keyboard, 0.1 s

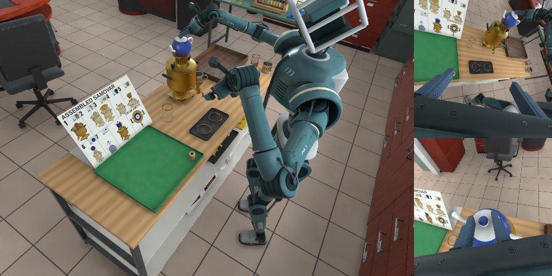R -93 635 1382, -75 65 11, 13 -1 99, 32. L 83 523 754, -23 66 71, 74 -36 57, 110. Base. Camera 1056, 5 72 69, 100 -7 0

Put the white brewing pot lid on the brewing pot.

R> d5 r7 s1
